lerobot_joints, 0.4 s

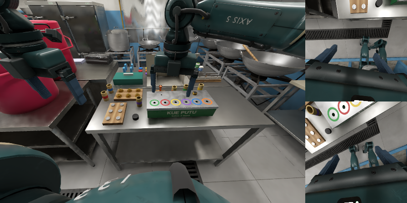R joints 114 10 -89 86 -67 96 -103, 415 20 294, 0 0 -100, 0 -100 0, 110. L joints 6 115 26 127 -51 98 -136, 276 312 324, 0 0 -100, 0 -100 0, 110. Torso joints 341. Base. Head 12 41. Camera 111 18 498, 74 16 -65, 22 -98 0
{"right_j1.pos": 113.7, "right_j2.pos": 10.5, "right_j3.pos": -89.3, "right_j4.pos": 86.3, "right_j5.pos": -67.0, "right_j6.pos": 96.3, "right_j7.pos": -102.7, "right_grip.pos": 100, "left_j1.pos": 5.8, "left_j2.pos": 115.0, "left_j3.pos": 26.1, "left_j4.pos": 126.6, "left_j5.pos": -50.6, "left_j6.pos": 98.1, "left_j7.pos": -135.8, "left_grip.pos": 100, "t1.pos": 341.4, "forward.pos": 0.0, "left.pos": 0.0, "turn_left.pos": 0.0, "pan.pos": 12.5, "tilt.pos": 40.7}

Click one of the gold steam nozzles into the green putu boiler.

{"right_j1.pos": 113.7, "right_j2.pos": 10.4, "right_j3.pos": -89.3, "right_j4.pos": 86.2, "right_j5.pos": -67.0, "right_j6.pos": 96.3, "right_j7.pos": -102.8, "right_grip.pos": 100, "left_j1.pos": 5.7, "left_j2.pos": 115.0, "left_j3.pos": 26.1, "left_j4.pos": 126.6, "left_j5.pos": -50.7, "left_j6.pos": 98.1, "left_j7.pos": -135.9, "left_grip.pos": 100, "t1.pos": 341.4, "forward.pos": 66.4, "left.pos": -61.6, "turn_left.pos": 5.2, "pan.pos": 12.5, "tilt.pos": 40.7}
